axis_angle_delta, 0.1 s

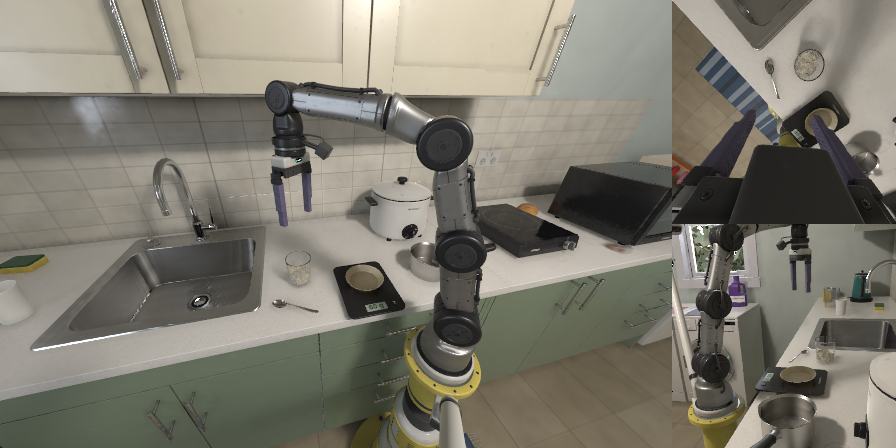R 380 63 291, 0 0 -100, 1 -100 0, 77. Camera 48 423 524, 46 -75 -48, -85 -52 0

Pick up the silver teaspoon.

position: -0.7 0.7 -4.8; rotation: 0.03 -0.30 0.95 3.7; gripper: 5.4
